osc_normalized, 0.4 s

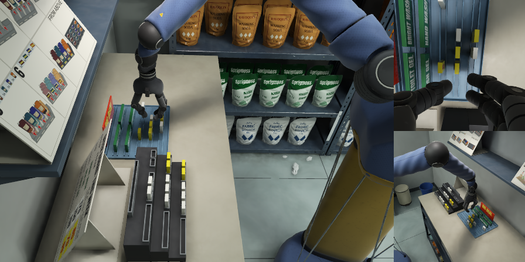R 49 -963 152, 1 0 -100, -33 94 0, 22, tips 0 -23 177, 15 22 178, -15 22 179. Base. Camera 947 -506 1037, -69 -20 -70, -32 95 5

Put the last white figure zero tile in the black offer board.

[-0.415, -0.187, -0.237, 0.003, 0.013, 0.015, 0.71, 0.000, 0.000, 0.000, 0.000, 0.000, 0.000, 0.000, 0.000, 0.000, 0.000, 0.000, 0.000]
